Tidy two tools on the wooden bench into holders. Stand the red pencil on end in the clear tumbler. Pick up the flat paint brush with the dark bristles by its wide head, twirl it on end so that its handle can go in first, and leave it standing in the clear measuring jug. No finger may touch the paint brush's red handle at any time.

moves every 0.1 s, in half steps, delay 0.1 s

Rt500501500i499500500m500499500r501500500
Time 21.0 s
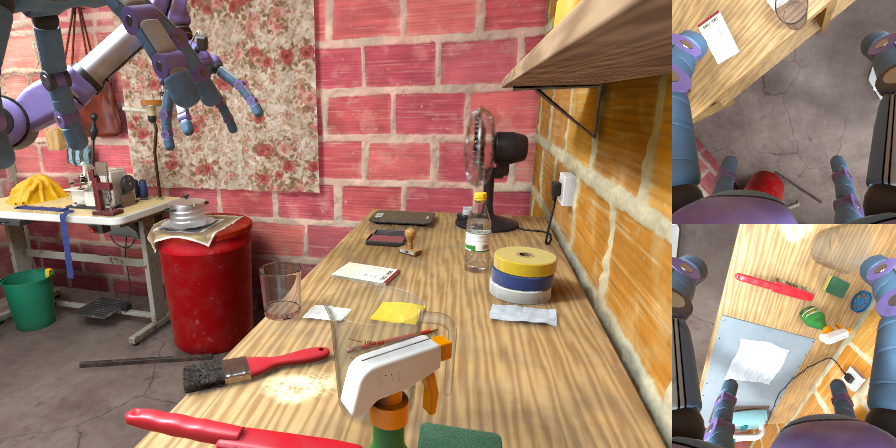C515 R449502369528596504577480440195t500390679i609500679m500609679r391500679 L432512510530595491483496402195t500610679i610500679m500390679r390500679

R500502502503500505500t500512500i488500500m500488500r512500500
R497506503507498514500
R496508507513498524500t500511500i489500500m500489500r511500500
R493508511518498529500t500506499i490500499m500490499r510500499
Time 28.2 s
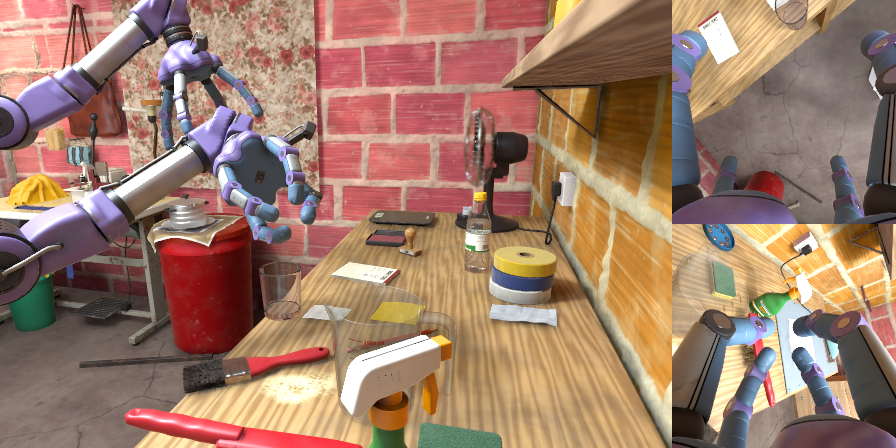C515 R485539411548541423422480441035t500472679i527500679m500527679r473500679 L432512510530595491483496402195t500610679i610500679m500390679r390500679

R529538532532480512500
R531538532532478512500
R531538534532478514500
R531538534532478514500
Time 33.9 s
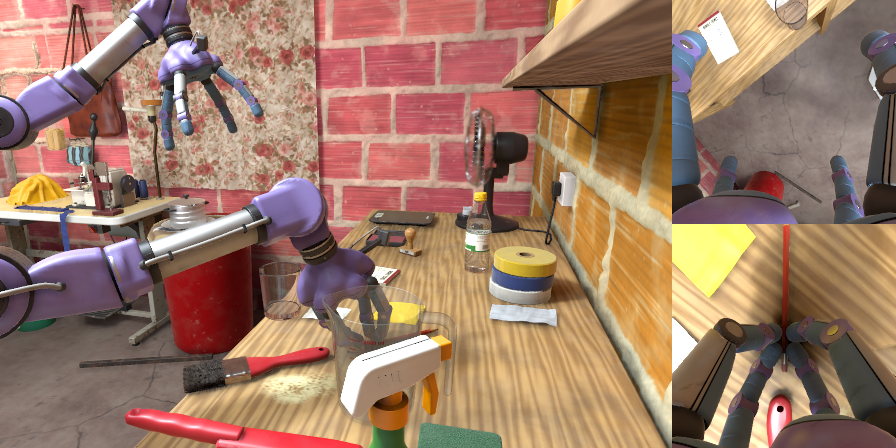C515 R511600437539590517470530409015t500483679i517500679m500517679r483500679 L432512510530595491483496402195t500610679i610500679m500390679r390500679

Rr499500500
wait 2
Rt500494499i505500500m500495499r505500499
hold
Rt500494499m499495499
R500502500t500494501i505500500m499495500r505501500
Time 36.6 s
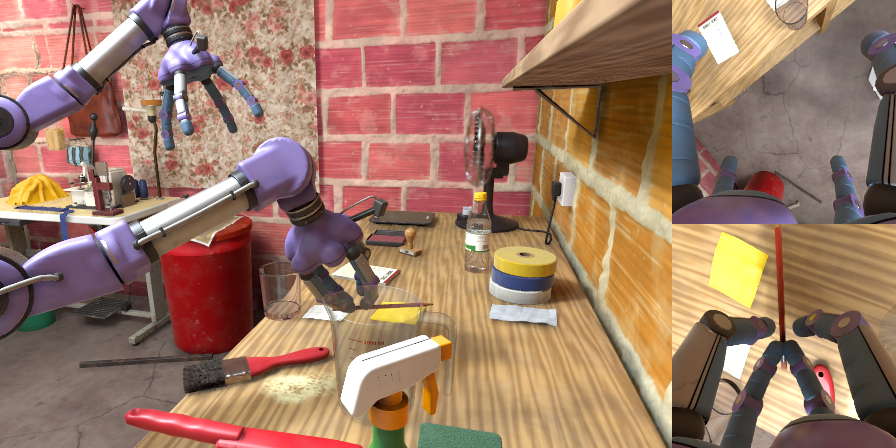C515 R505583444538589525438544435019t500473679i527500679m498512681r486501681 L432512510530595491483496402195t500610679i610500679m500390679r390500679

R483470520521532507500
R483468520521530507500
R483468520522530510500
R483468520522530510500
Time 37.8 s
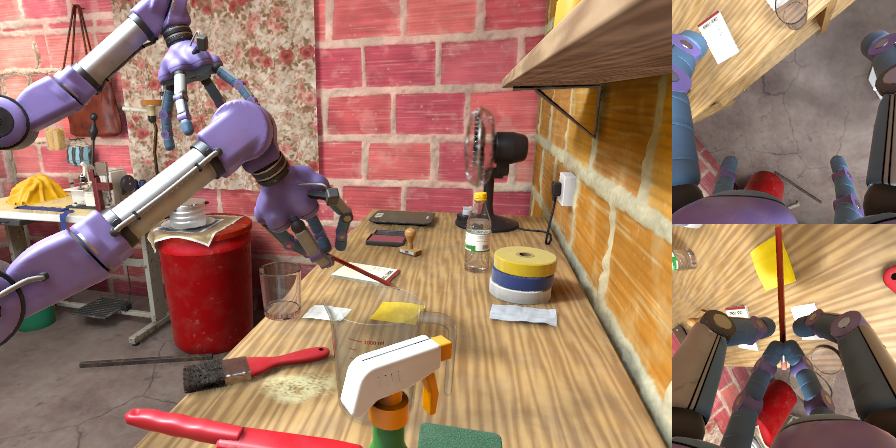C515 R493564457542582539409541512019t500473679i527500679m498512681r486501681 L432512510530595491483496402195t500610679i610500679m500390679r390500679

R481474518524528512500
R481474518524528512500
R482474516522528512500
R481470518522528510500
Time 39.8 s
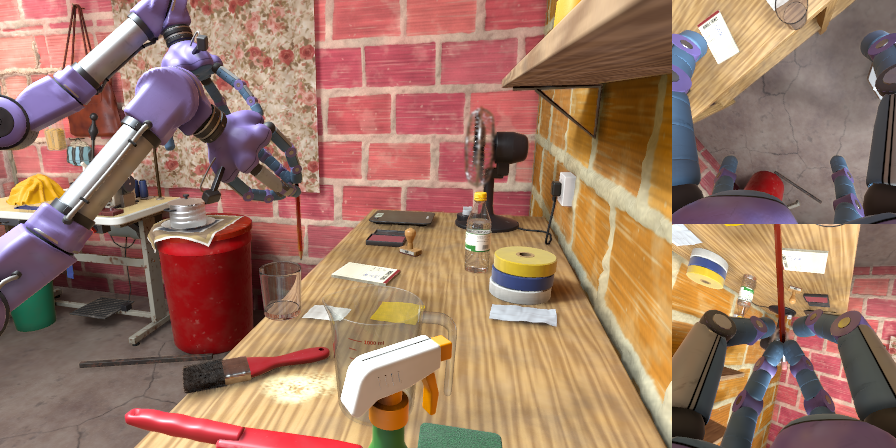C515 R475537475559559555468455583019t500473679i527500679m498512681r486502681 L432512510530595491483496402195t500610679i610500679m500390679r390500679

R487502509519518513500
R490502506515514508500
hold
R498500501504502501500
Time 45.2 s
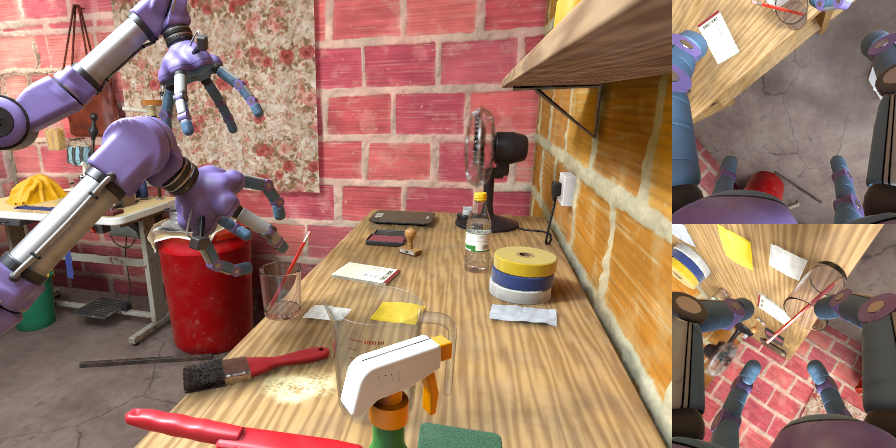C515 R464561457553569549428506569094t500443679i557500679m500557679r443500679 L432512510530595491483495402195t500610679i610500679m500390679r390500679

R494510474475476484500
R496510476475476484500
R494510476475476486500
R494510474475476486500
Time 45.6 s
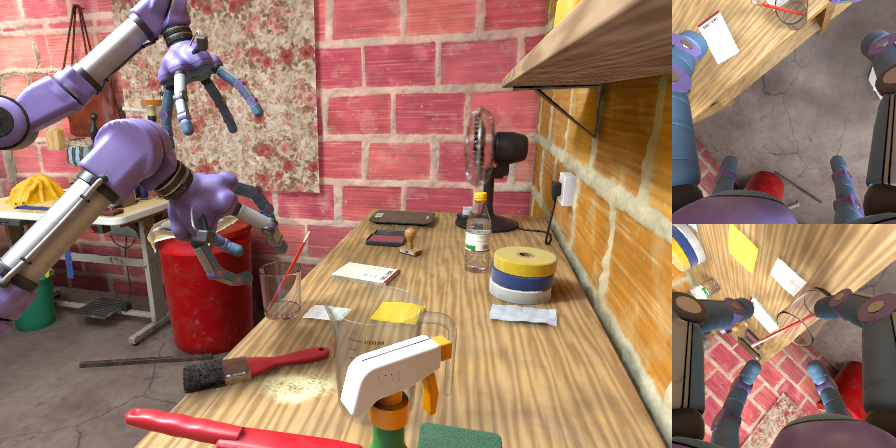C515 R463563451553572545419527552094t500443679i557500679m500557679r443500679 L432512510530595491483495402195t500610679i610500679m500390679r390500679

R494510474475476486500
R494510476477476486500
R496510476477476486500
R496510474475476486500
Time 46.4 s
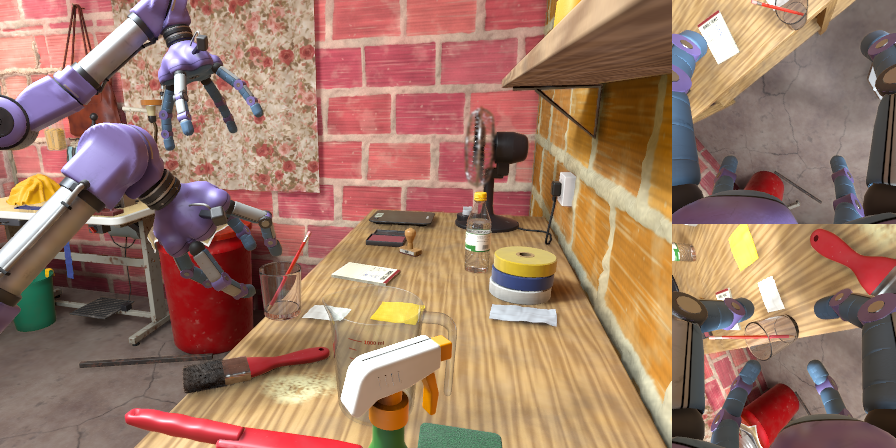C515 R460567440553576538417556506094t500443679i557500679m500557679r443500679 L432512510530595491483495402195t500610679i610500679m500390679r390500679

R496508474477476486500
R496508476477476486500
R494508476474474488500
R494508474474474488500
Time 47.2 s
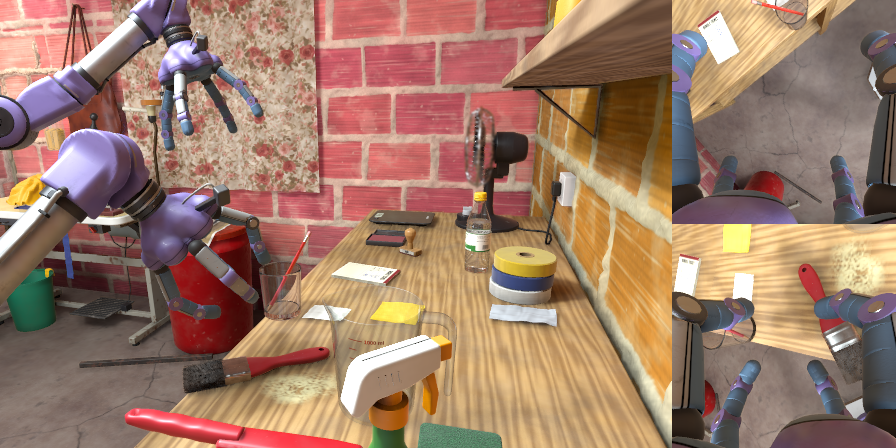C515 R458571429556577529437563455094t500443679i557500679m500557679r443500679 L432512510530595491483496402195t500610679i610500679m500390679r390500679

R494508474474474488500
R496510474474474488500
R496508474474476488500
R494506476474476488500
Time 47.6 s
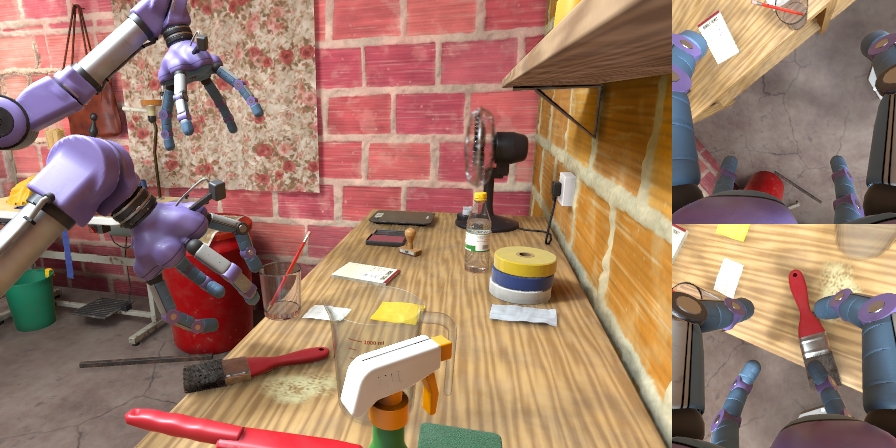C515 R457572423558577525453557433094t500443679i557500679m500557679r443500679 L432512510530595491483495402195t500610679i610500679m500390679r390500679

R494510476476476490500
R495518478478478490500
R496530483482482491500
R497546489487488495500
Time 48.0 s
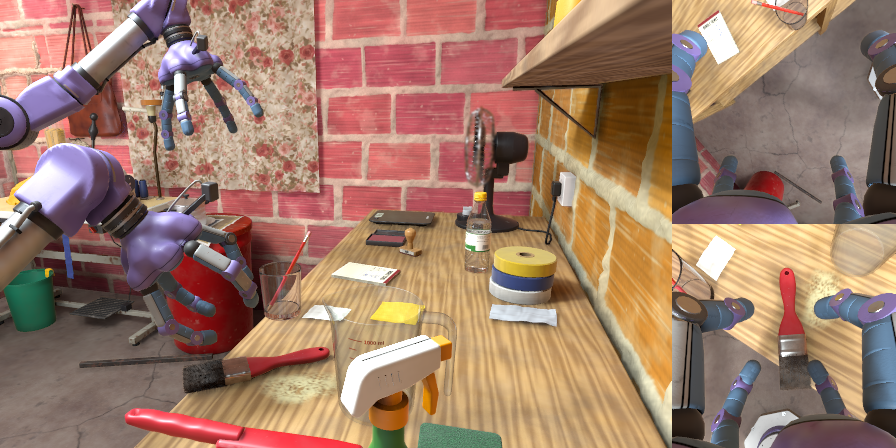C515 R456576419560577522469548418094t500443679i557500679m500557679r443500679 L432512510530595491483495402195t500610679i610500679m500390679r390500679

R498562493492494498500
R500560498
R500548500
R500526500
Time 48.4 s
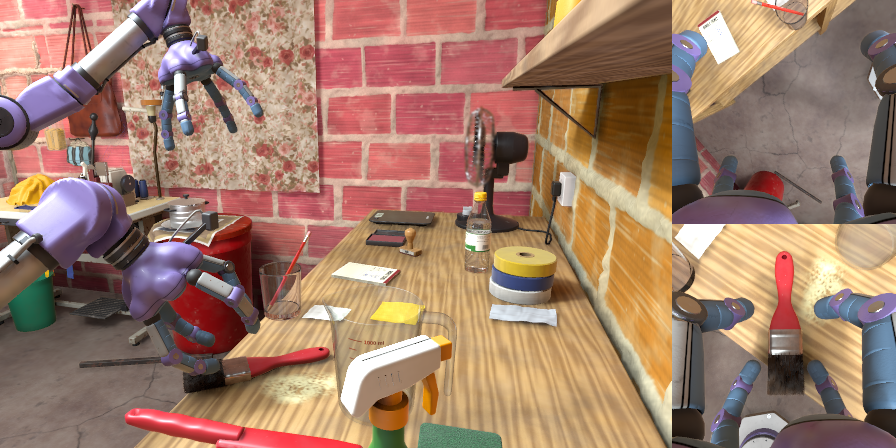C515 R456588418560577521472545415094t500443679i557500679m500557679r443500679 L432512510530595491483496402195t500610679i610500679m500390679r390500679

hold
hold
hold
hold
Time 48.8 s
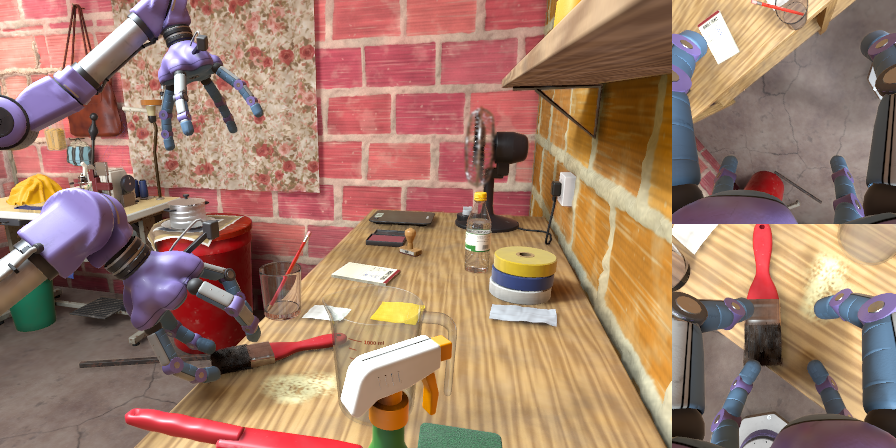C515 R456589418560577521472545416094t500443679i557500679m500557679r443500679 L432512510530595491483496402195t500610679i610500679m500390679r390500679

R509498513
R519496525500498500500
R525498539
R529502542500498500500
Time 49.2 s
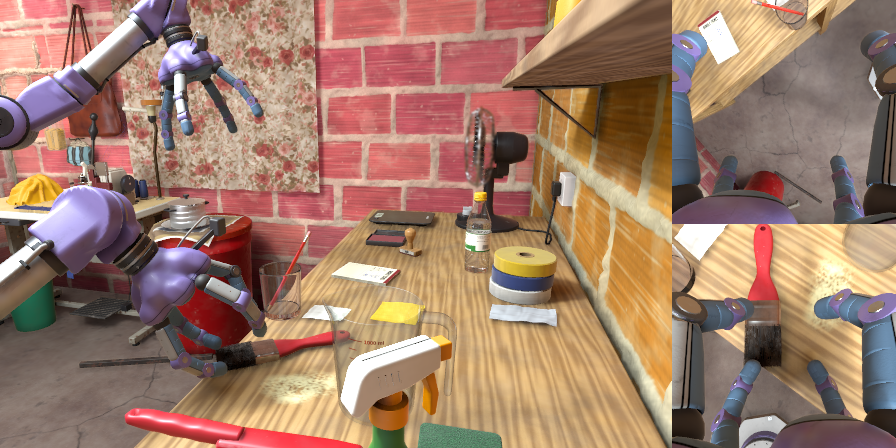C515 R459589422560577522472545415094t500443679i557500679m500557679r443500679 L432512510530595491483496402195t500610679i610500679m500390679r390500679

R522512534
R516522520500498498500
R506530510
R501530502
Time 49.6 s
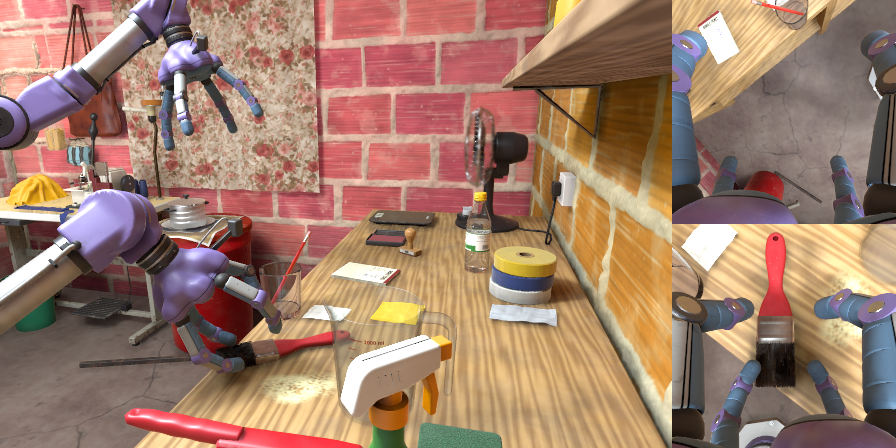C515 R463592428560577523474546415094t500443679i557500679m500557679r445499678 L432512510530595491483496402195t500610679i610500679m500390679r390500679

R500528500r497501501
R502524499r493503502
R505520497r490505504
R505518497r487506505
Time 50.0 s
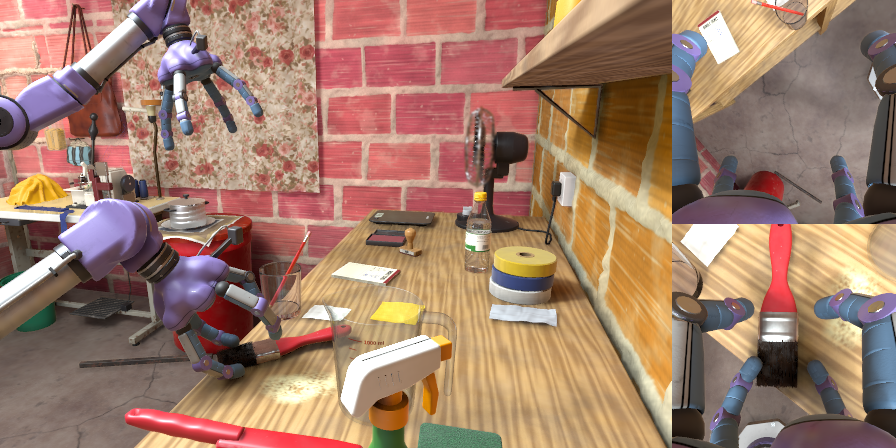C515 R462594428559577524474547415094t500443679i557500679m500557679r452495675 L432512510530595491483496402195t500610679i610500679m500390679r390500679

Rr485507505
Rr483507506
Rr481508506
R505512497r479509506
R505504497r478510506
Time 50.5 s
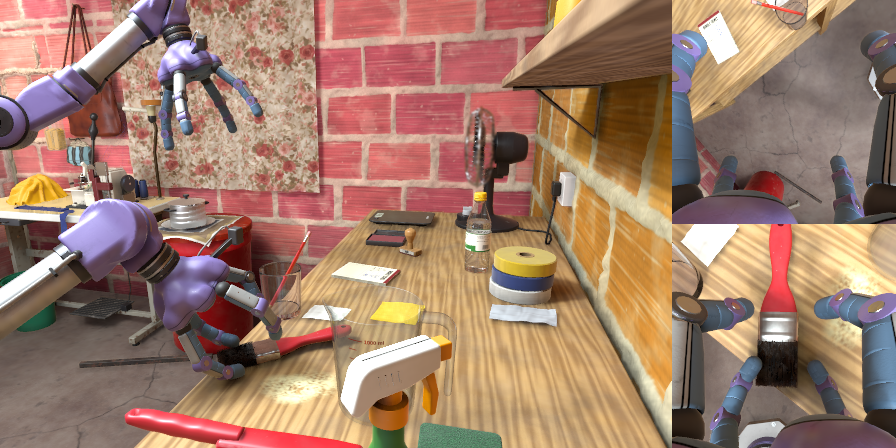C515 R462594428559577524474547416094t500443679i557500679m500557679r450496677 L432512510530595491483496402195t500610679i610500679m500390679r390500679

R504494499r477511505
R502484500496502499500r477511504
R504480507496504499500r479510502
R511484515498506500500
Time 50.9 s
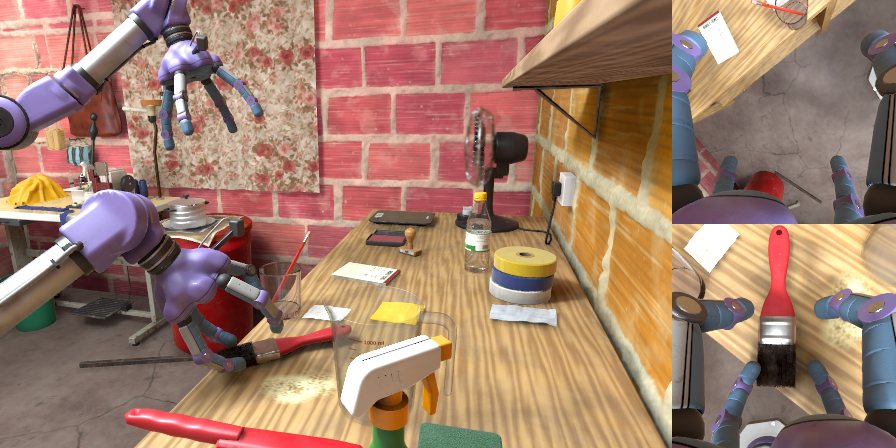C515 R463590428559577522473546415094t500443679i557500679m500557679r430506682 L432512510530595491483496402195t500610679i610500679m500390679r390500679

R514488520499506498500r507496498
R514494518499506498500r515493498
R509498513r515493498
hold
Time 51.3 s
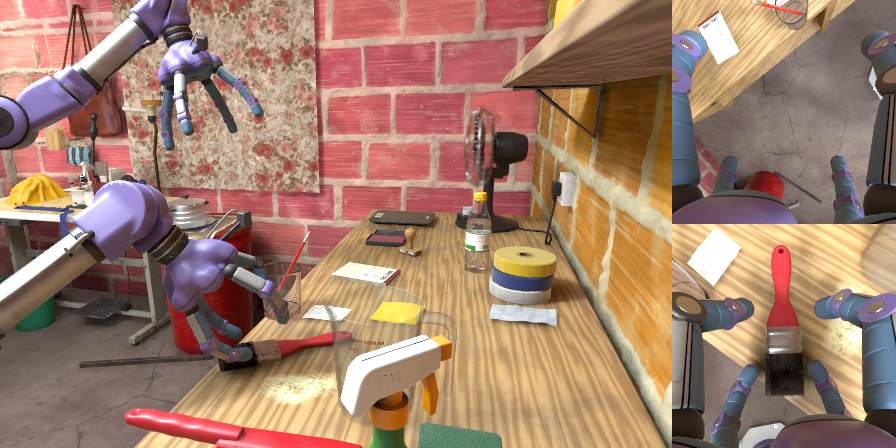C515 R466589432561577520470545416094t500443679i557500679m500557679r439502680 L432512510530595491483496402195t500610679i610500679m500390679r390500679

Rr504498499
hold
hold
R502506499500498500500t500498500i502500500m500502500r499500500
R504512499500496500500
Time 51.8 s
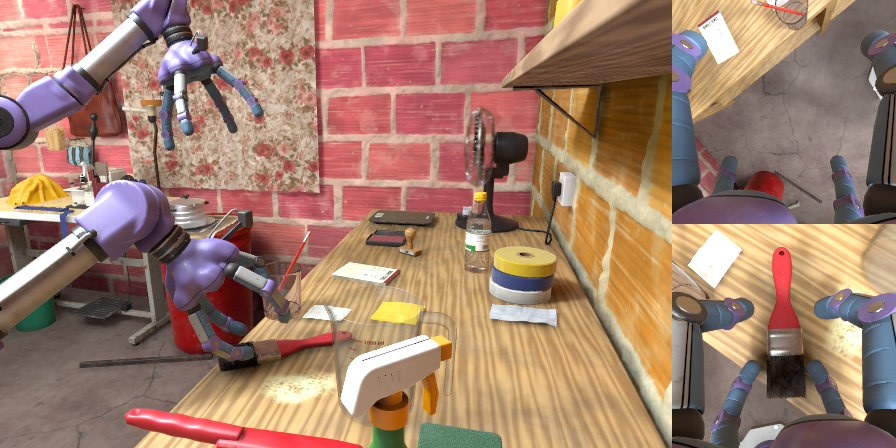C515 R466589432561577520470545416095t500443679i557500679m500557679r442500679 L432512510530595491483496402195t500610679i610500679m500390679r390500679

R504518499500496500500
R502520499502496500500
R500522498
R500520498
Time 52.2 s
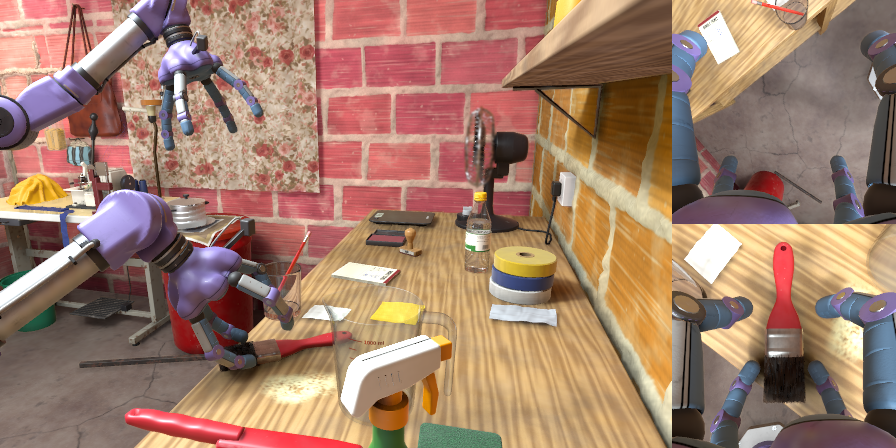C515 R467593432560577522472546416098t500441679i559500679m500559679r442500679 L432512510530595491483496402195t500610679i610500679m500390679r390500679

R500516500
R500510500
hold
hold
hold
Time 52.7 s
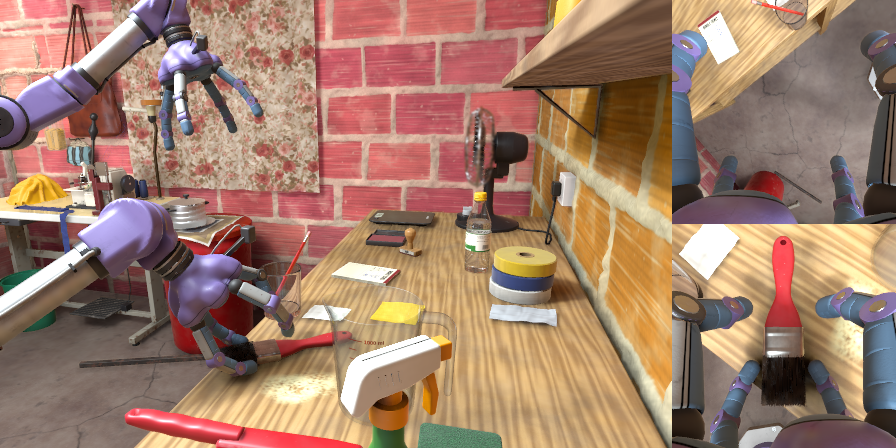C515 R467595431560577522472546415096t500441679i559500679m501557679r442499679 L432512510530595491483496402195t500610679i610500679m500390679r390500679

Rt500512499i488500499m499489500r511501500
Rt500505499i495500499m499496499r505501499
Rt500509498i488500498m499489498r511501498
Rt500512496i482500495m499482495r518500495
R500500500t500513496i482500495m500482495r518500495
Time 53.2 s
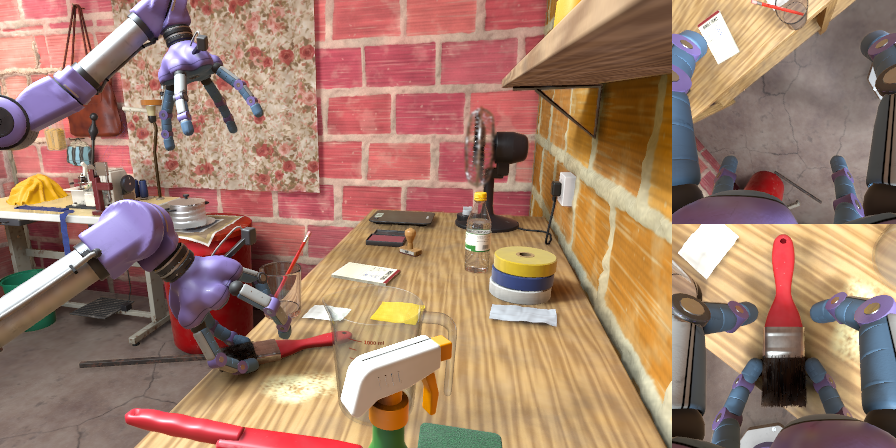C515 R467596432560577522472546416076t500452677i547500677m501548677r452499677 L432512510530595491483496402195t500610679i610500679m500390679r390500679

Rt500510498i486500496m499484496r516501496
Rt500505499
Rt500501500i500500501m495491497r510505497
R500494500t500492504i513500506m495505503r496505503
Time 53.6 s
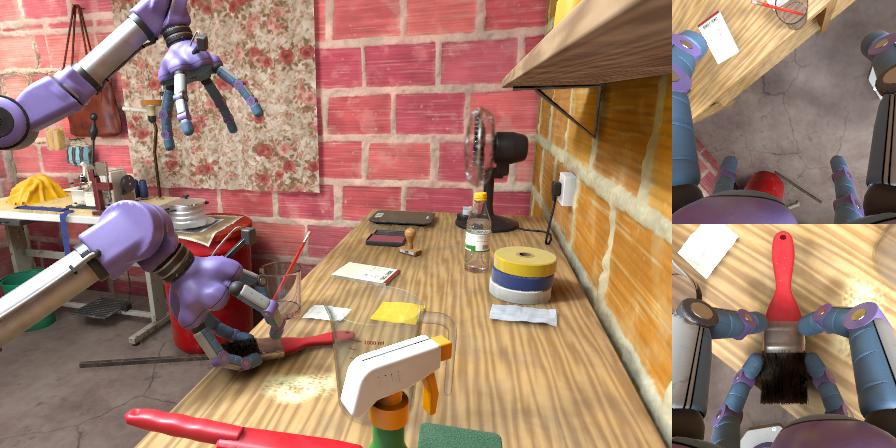C515 R467596432560577522472546416060t500462675i534500674m506542677r457495677 L432512510530595491483496402195t500610679i610500679m500390679r390500679

R502486500t500491504i513500505m495506503r495505503
R504472501m494506503r495506503
R506458501i504500501m494502501r498505501
R507446504r500504500
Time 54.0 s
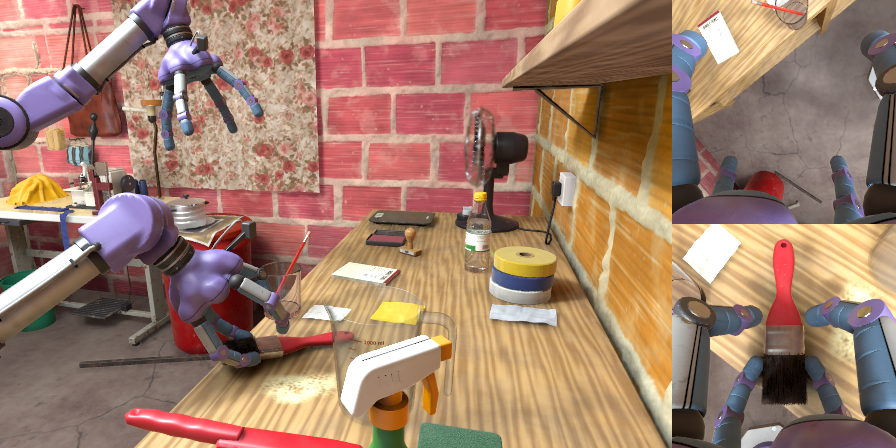C515 R467590432560577522472546416077t500454679i546500679m500550680r450500680 L432512510530595491483496402195t500610679i610500679m500390679r390500679

R509440504m496498499r502503499
R515438506m498497499r504502499
R519436507m499495499r505501498
R525436508m499494498r506501498
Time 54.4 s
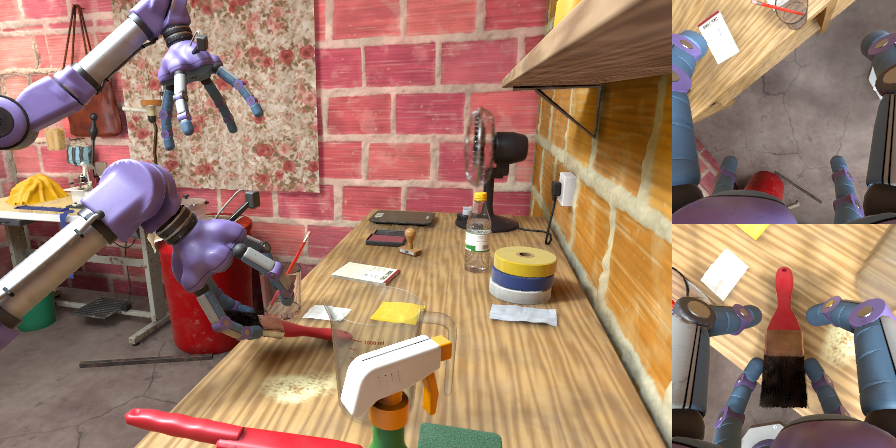C515 R470578433560577522472546416078t500454679i546500679m498551680r449502680 L432512510530595491483496402195t500610679i610500679m500390679r390500679

R530436511r506500498
R536436513m499493498r506501498
R540436514m499493498r507501498
R540434514
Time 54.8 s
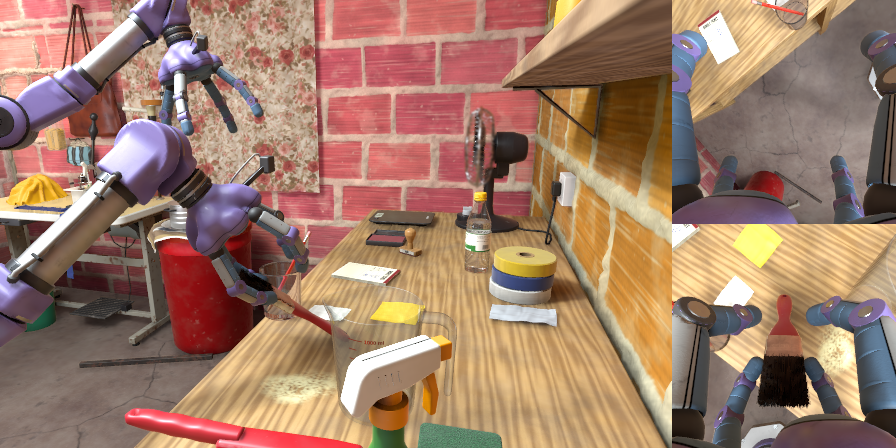C515 R477564435560577522472546416076t500454679i546500679m499549680r451500679 L432512510530595491483496402195t500610679i610500679m500390679r390500679

R536430513m499492498r507501498
R530422505r507502498
R524416496500502500500m499492498r508502498
R523410483500506502500
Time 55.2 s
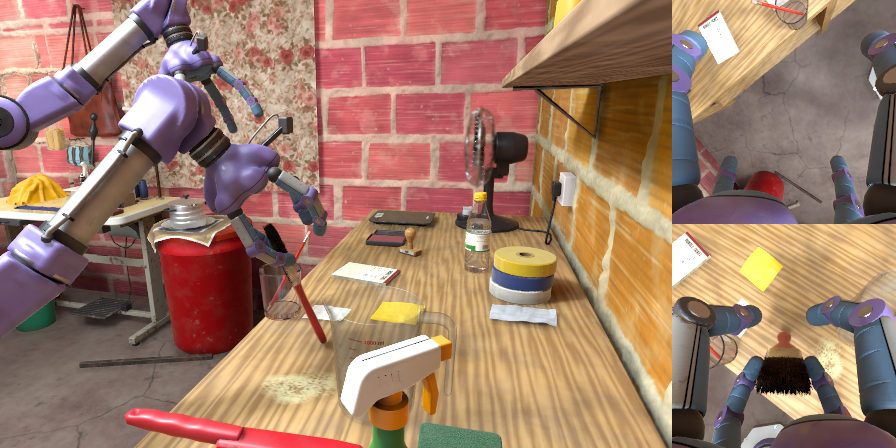C515 R484548436560577522472546416075t500454679i546500679m501548679r452499679 L432512510530595491483496402195t500610679i610500679m500390679r390500679

R528412470501510502500r508502498
R535414459503512505500
R539416452503512505500m496492497r507503497
R540414448503512505500
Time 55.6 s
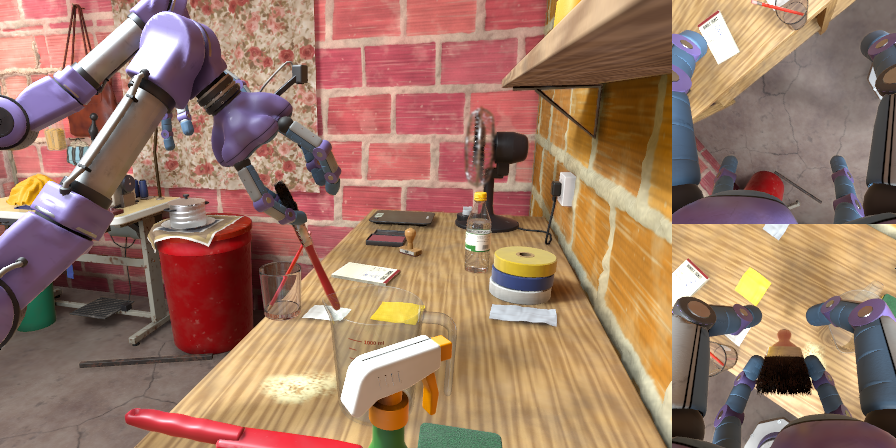C515 R491530428559578518464546419074t500454679i546500679m502547679r453499679 L432512510530595491483496402195t500610679i610500679m500390679r390500679

R540416446505512505500
R543420443505514505500r507504498
R544428439501514504500m495493498
R544446430497514505500r508505498
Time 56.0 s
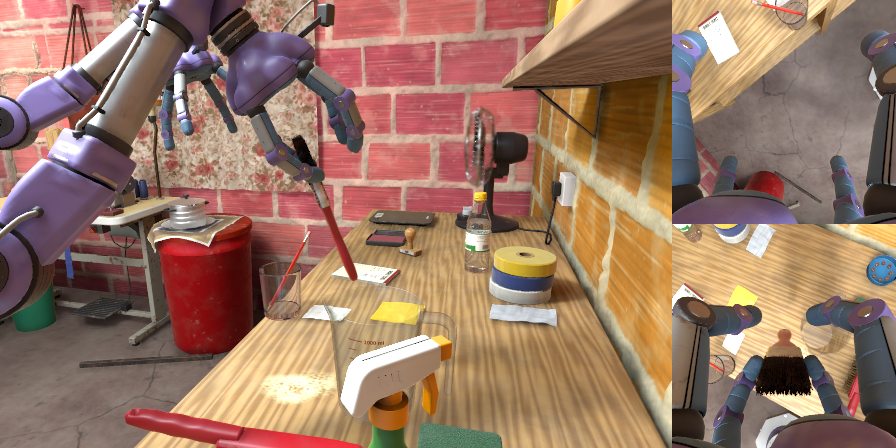C515 R500514416558580515455546424073t500454679i546500679m502546679r453498678 L432512510530595491483496402195t500610679i610500679m500390679r390500679

R546466421494514507500
R543484424492514506500m494493498
R534496438490512506500r508506498
R520502462
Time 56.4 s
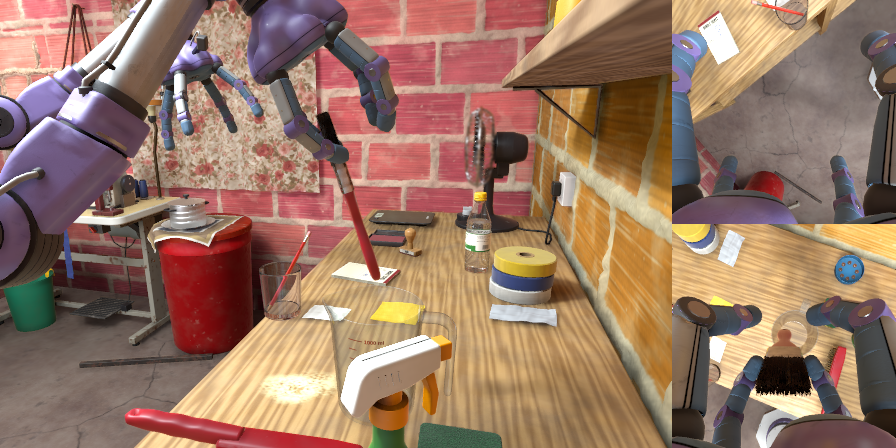C515 R508509401554584505445540427074t500454679i546500679m501547679r453499679 L432512510530595491483496402195t500610679i610500679m500390679r390500679

R508502483496502501500m494493498
Rr509506498
hold
Rm494493498
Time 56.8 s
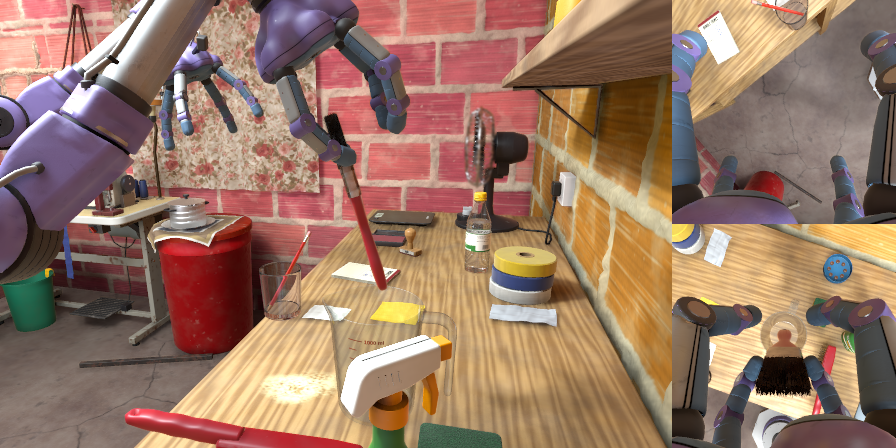C515 R509510399554584503444538426074t500454679i546500679m501547679r452499679 L432512510530595491483496402195t500610679i610500679m500390679r390500679

Rm494492498r510506498
hold
Rr510506497
Rm493491497
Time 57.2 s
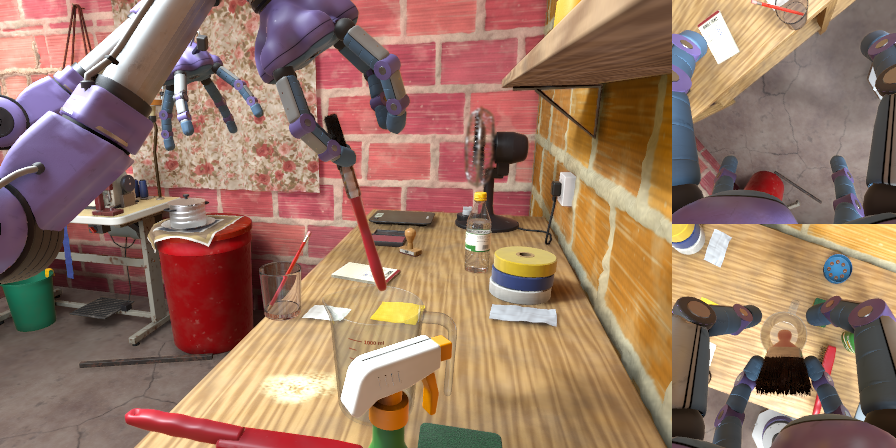C515 R509510399554584503444538426075t500454679i546500679m501548679r453500680 L432512510530595491483496402195t500610679i610500679m500390679r390500679

R500508500r510506497
R497526497
R497548495
R497568495m493490497r510507497
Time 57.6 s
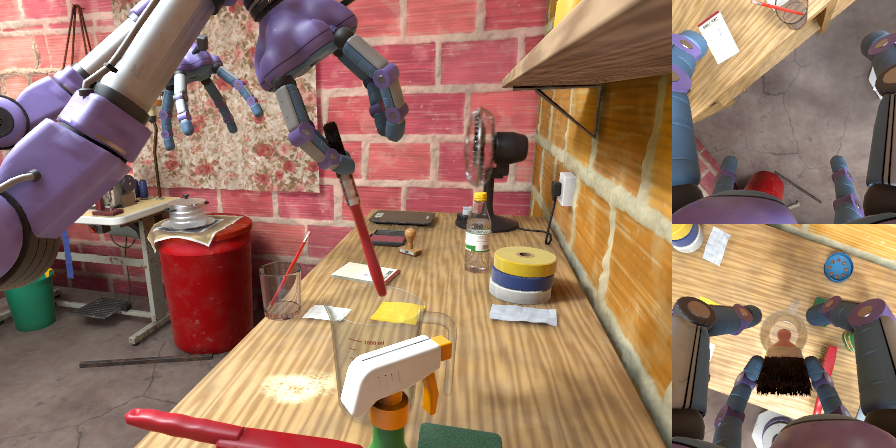C515 R509515398554584503444538426075t500454679i546500679m500548679r453500679 L432512510530595491483496402195t500610679i610500679m500390679r390500679

R499578498r510507496
R500580500
R500580500m493489496
R502580500r511507496
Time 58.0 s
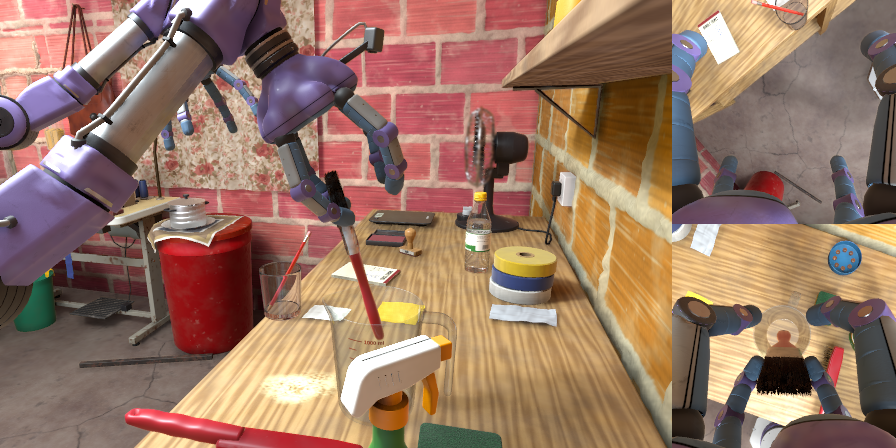C515 R509532398554584503444538426075t500454679i546500679m500548679r453500679 L432512510530595491483495402195t500610679i610500679m500390679r390500679

R502576499
R502568500m493489496
R500558500m493488496
R500546500
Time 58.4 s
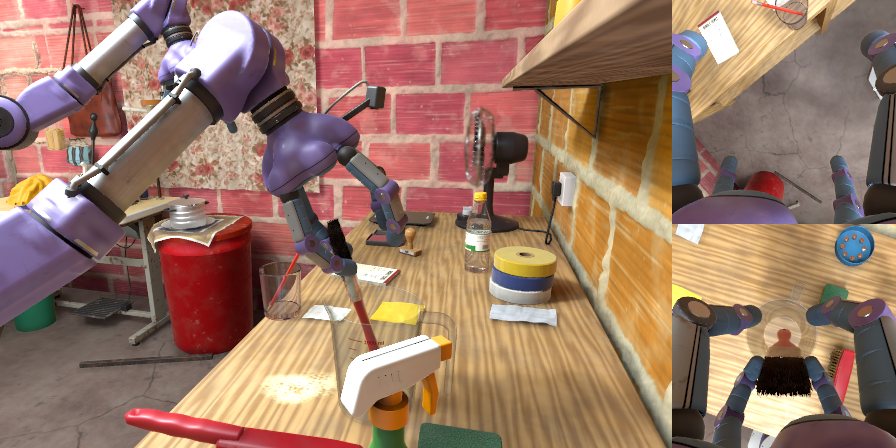C515 R509547398554584503444538426075t500454679i546500679m500548679r453500679 L432512510530595491483496402195t500610679i610500679m500390679r390500679

R500534500
R500522500
R498512500
Rm493488496
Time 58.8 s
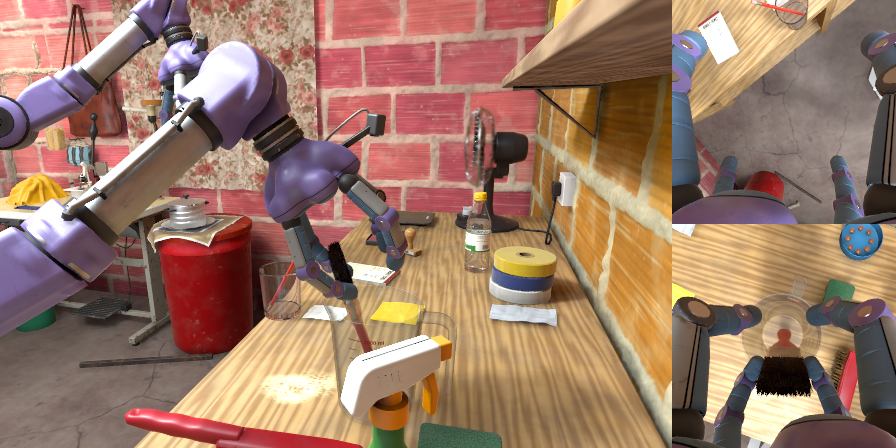C515 R509552398554584503444538426074t500454679i546500679m500548679r453500679 L432512510530595491483496402195t500610679i610500679m500390679r390500679

Rm493487496r512508496
hold
hold
hold
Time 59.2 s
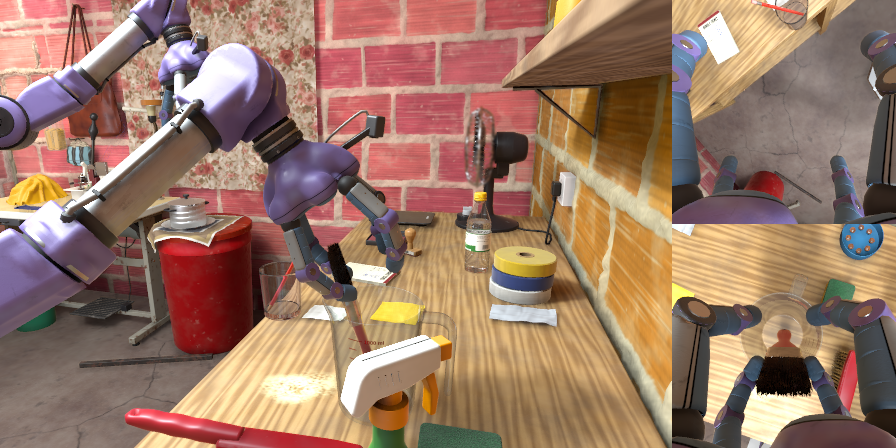C515 R509552398554584503444538426074t500454679i546500679m500548679r453500679 L432512510530595491483496402195t500610679i610500679m500390679r390500679

Rt500489500i511500500m492498497r500508497
Rm492501498r498508498
Ri510500500m493502498r497508498
Rm495501498r499505498
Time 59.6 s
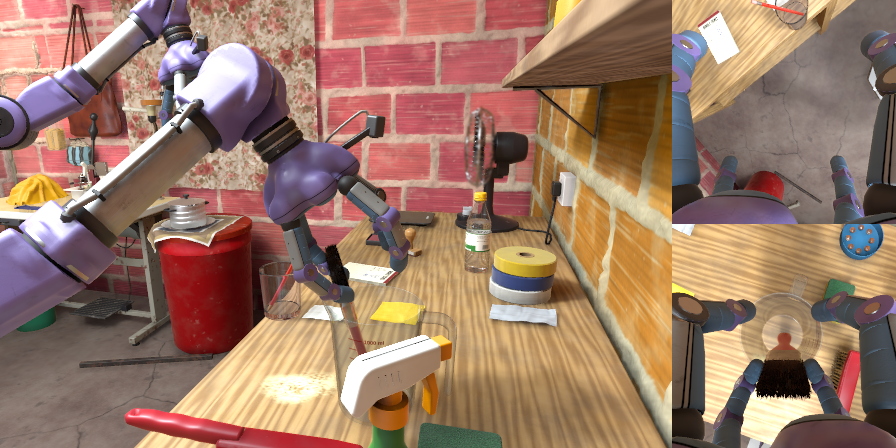C515 R509552398554584503444538426090t500443679i556500679m496552678r447504678 L432512510530595491483496402195t500610679i610500679m500390679r390500679

Rt500499500m497501499r499503499
Rm498501499
R500492500m499501500r500501500
R500476500m500501500r500501500
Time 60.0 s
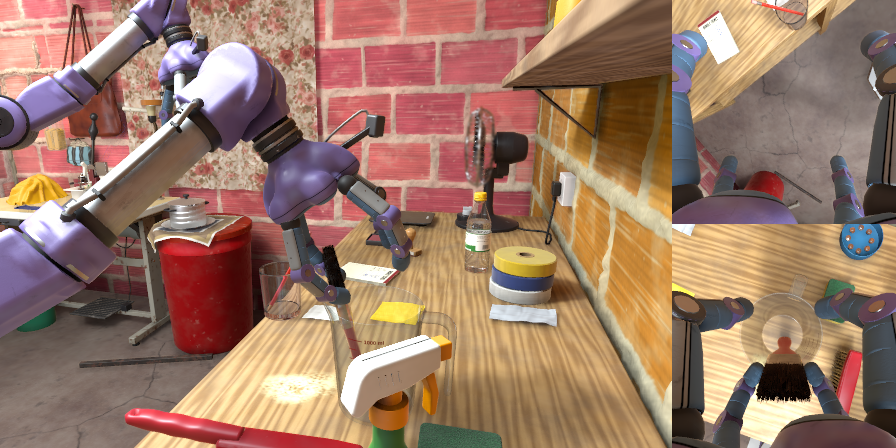C515 R509552398554584503444538426094t500443679i558500679m495556677r444506677 L432512510530595491483496402195t500610679i610500679m500390679r390500679

R500456500m501500500r499500500
R496438501m501500500r500499500
R487432501m502500501r500498501
R475432500m504501501r499495501
